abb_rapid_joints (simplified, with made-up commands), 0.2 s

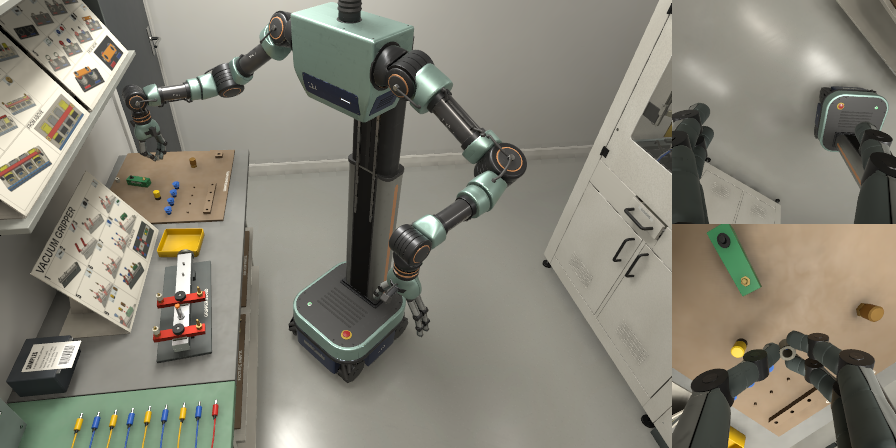R joints 20 45 69 -140 97 -26, 462 -572 142, -6 -1 -100, -98 -19 7, 3, tips 0 -11 145, 12 10 147, -12 8 146. L joints -13 64 100 -118 81 -81, 378 500 139, 0 0 -100, 0 -100 0, 126, tips 0 75 145, 12 -74 147, -12 -74 147. Torso joints 880. Base. Camera 986 868 1046, -53 -52 -66, -70 71 1
T_ROB_R: MoveAbsJ [19.6,45.3,68.7,-139.5,97.3,-26.3], v10, fine, tool0;
T_ROB_R: g_MoveTo 3.1;
T_ROB_R: Set_thumb [0.0,-10.9,145.0];
T_ROB_R: Set_index [11.5,10.5,146.5];
T_ROB_R: Set_middle [-11.5,8.0,146.2];
T_ROB_L: MoveAbsJ [-13.4,63.9,100.1,-117.9,81.3,-80.8], v10, fine, tool0;
T_ROB_L: g_MoveTo 126.1;
T_ROB_L: Set_thumb [0.0,75.1,145.4];
T_ROB_L: Set_index [11.5,-74.1,146.5];
T_ROB_L: Set_middle [-11.5,-74.1,146.5];
Set_torso [880.4];
Set_base [0.0,0.0,0.0];

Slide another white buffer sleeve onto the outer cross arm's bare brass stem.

T_ROB_R: MoveAbsJ [19.6,45.4,68.8,-139.4,97.4,-26.2], v400, fine, tool0;
T_ROB_R: g_MoveTo 0.0;
T_ROB_R: Set_thumb [0.0,-3.0,141.2];
T_ROB_R: Set_index [11.5,3.8,143.8];
T_ROB_R: Set_middle [-11.5,2.8,143.9];
T_ROB_L: MoveAbsJ [-13.5,64.0,100.0,-117.7,81.0,-80.9], v300, fine, tool0;
Set_base [3.0,12.4,4.6];
